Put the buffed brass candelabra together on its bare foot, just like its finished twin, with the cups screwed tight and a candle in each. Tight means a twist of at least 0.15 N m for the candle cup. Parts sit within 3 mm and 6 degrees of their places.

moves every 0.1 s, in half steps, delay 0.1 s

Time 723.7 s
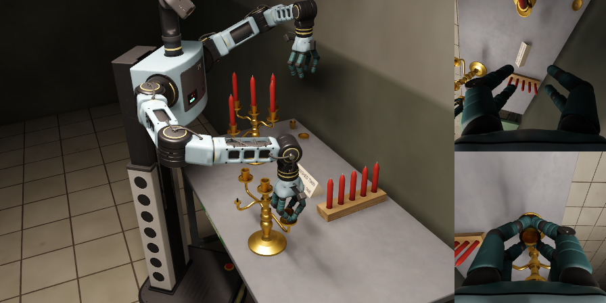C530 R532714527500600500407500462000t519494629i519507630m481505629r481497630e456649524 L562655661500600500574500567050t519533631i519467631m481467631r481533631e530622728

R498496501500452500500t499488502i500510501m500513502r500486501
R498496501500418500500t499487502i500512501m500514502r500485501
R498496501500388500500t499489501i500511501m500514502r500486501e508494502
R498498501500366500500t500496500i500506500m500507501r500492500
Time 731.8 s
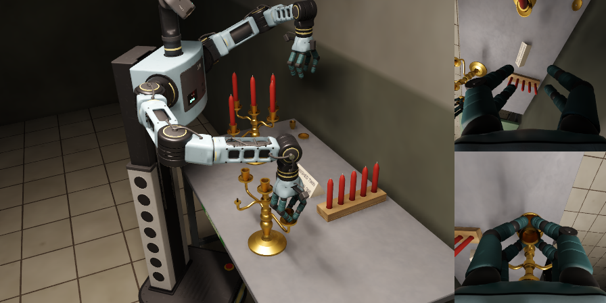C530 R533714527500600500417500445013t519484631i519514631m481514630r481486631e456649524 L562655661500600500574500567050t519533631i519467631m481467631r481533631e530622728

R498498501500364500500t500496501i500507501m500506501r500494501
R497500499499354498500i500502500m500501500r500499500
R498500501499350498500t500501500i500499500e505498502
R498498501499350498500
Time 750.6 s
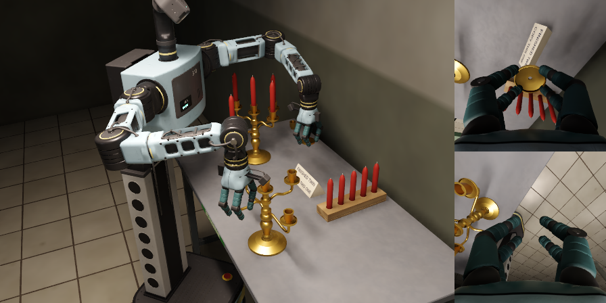C530 R490686488500600500444500417028t519478631i519522631m481522631r481477631e411641500 L561713624500600500574500568029t519520630i519475631m481479630r481524631e537641691

B502464465
B501480480
hold
hold
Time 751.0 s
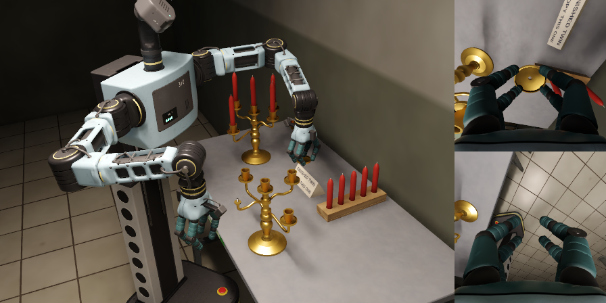C530 R471686472501600500437501422028t519478631i519522631m481522631r481477631e398641492 L554713601501600500579499561029t519520630i519475631m481479630r481524631e537641675

hold
hold
hold
hold
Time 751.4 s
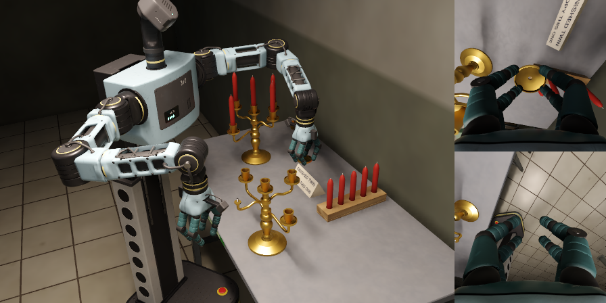C530 R473685474500600500437500422028t519478631i519522631m481522631r481477631e399641493 L555713603500600500579500561029t519520630i519475631m481479630r481524631e537641675

hold
hold
hold
hold
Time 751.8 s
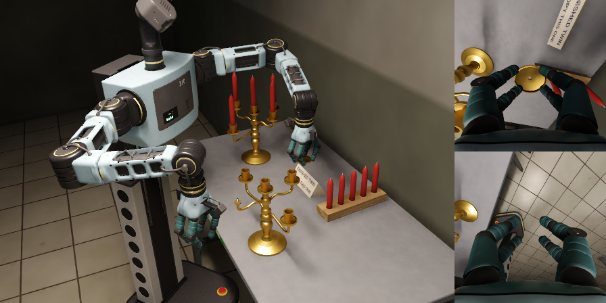C530 R472685473500600500437500422028t519478631i519522631m481522631r481477631e398641493 L555713602500600500579500561029t519520630i519475631m481479630r481524631e537641675

hold
hold
L483492494500502500500
L466482484
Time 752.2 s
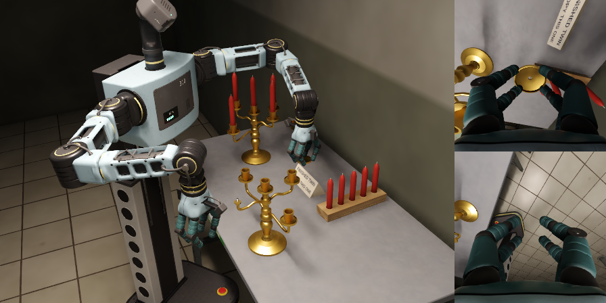C530 R472685473500600500437500422028t519478631i519522631m481522631r481477631e398641493 L555713602500600500579500561029t519520630i519475631m481479630r481524631e537641675

L436468467500506500500
L411454451500508500500
L392444441500512500500
L382440435500512500500e505472438
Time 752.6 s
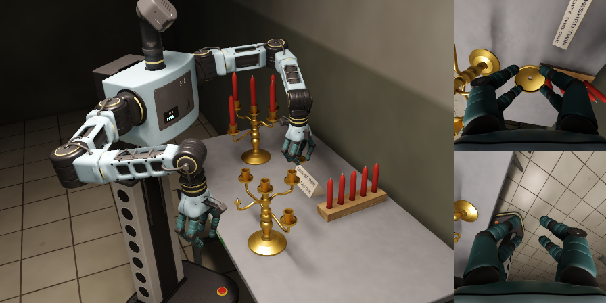C530 R472685473500600500437500422028t519478631i519522631m481522631r481477631e398641493 L546708597500600500581500559029t519520630i519475631m481479630r481524631e538639671

L379440430500512500500e502466426
L381442424500512500500
L383446416499512503500
L388448409499512503500
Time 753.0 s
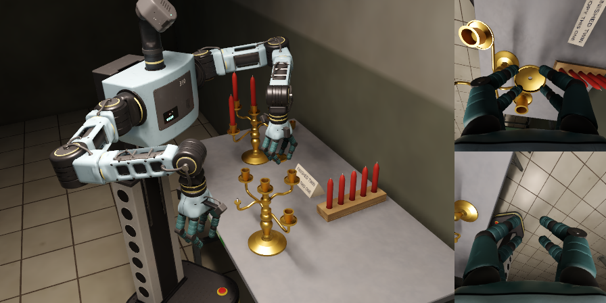C530 R472685473500600500437500422028t519478631i519522631m481522631r481477631e399641493 L528699586501600500584499554029t519520630i519475631m481479630r481524631e538634659

L395452400499512503500
L400454393498512501500e468480371
L405460386498514501500e457482368
L411468380498514501500e447484370
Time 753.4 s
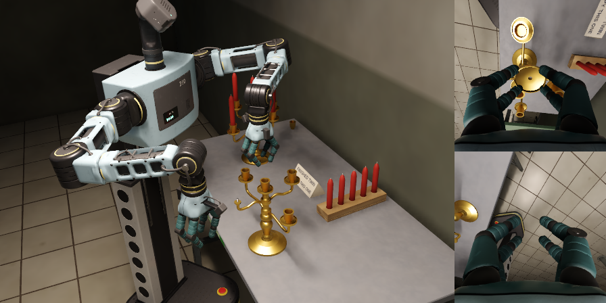C530 R472685473500600500437500422028t519478631i519522631m481522631r481477631e399641493 L512692570501600501588499548029t519520630i519475631m481479630r481524631e534631640

L417480382498512501500
L424496387498512501500
L440514412
L458528441497508499500
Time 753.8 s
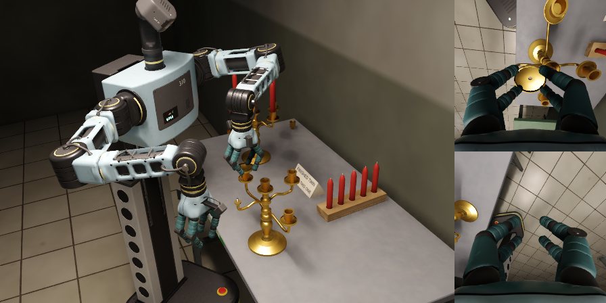C530 R472685473500600500437500422028t519478631i519522631m481522631r481477631e399641493 L499689552500600501591499542029t519520630i519475631m481479630r481524631e525631621

L477526471
hold
hold
L499502503498500501500
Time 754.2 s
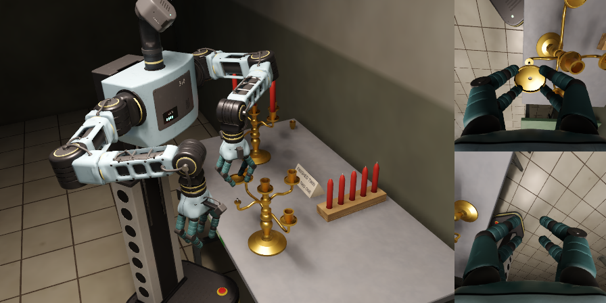C530 R472685473500600500437500422028t519478631i519522631m481522631r481477631e399641493 L496693546500600501592499540029t519520630i519475631m481479630r481524631e522633618

hold
Lt500494499i501520493m501511497r501479493
hold
hold
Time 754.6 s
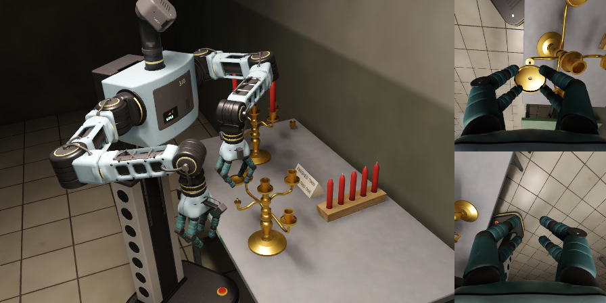C530 R472685473500600500437500422028t519478631i519522631m481522631r481477631e399641493 L495693546500600500592500540029t519520630i519475631m481479630r481524631e522633618

hold
hold
hold
L500498504
hold
